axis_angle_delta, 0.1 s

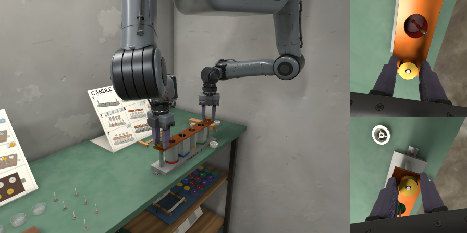R 266 -169 120, 1 -1 -100, -65 -76 0, 36. L 150 151 120, 0 0 -100, -94 -33 0, 36. Base. Camera -549 508 521, 80 -48 -35, -51 -86 0

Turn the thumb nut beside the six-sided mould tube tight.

right position: -0.1 0.2 -0.1; rotation: 0.40 0.29 0.87 1.0; gripper: 2.4
left position: 0.1 0.2 0.0; rotation: 0.25 -0.23 0.94 1.0; gripper: 2.4
base: 0.0 0.0 0.0
